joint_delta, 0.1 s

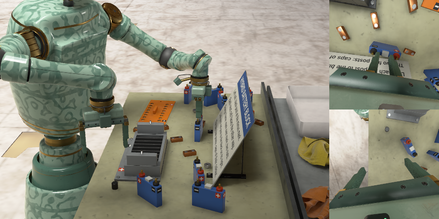R joints 123 64 -120 112 -112 92 -117, 461 -334 208, -1 1 -100, 72 70 0, 110. L joints 51 37 -43 101 104 -134 110, 499 239 102, 0 -1 -100, -31 95 -1, 26. Torso joints 258. Base. Camera 1272 -1441 875, -45 81 -38, 88 48 -2

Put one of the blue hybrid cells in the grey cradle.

L478498509496468520474500 B500500500
